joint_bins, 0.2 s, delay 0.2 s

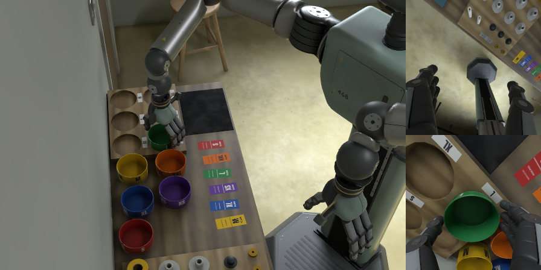R joints 103 80 -126 101 -66 -2 2, 413 -511 871, 1 1 -100, -30 96 0, 107, tips 0 -65 144, 23 57 147, 0 60 146, -23 58 147. L joints 144 36 -122 118 -72 38 -104, 448 185 1183, 0 0 -100, 0 -100 0, 126, tips 0 76 145, 23 -74 147, 0 -74 147, -23 -74 147. Torso joints 780. Base. Camera 1073 473 2172, -43 -51 -74, -76 65 0

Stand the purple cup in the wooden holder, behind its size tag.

132 131 131 130 121 128 128 211 128 128 128 128 128 128 128 128 128 128 128 128 128 128 128 128 128 128 128 255 128 128 128 128 128 128 128 128 128 128 128 128 128 128 128 128
